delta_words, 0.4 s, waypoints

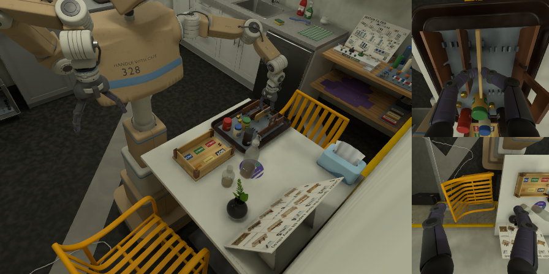R -285 541 583, 0 100 0, 78 0 62, 126, tips 0 -74 146, 0 74 147. L 395 921 1124, -2 100 2, 66 3 -75, 0, tips 0 7 144, 0 -9 145. Base. Camera 1947, 5 72 69, 100 -6 0

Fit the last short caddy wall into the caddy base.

R right 0 tipaway 0i500500500 L left 26 up 64 near 23 cw 9 tipleft 1t500477486i500535476 B500500500
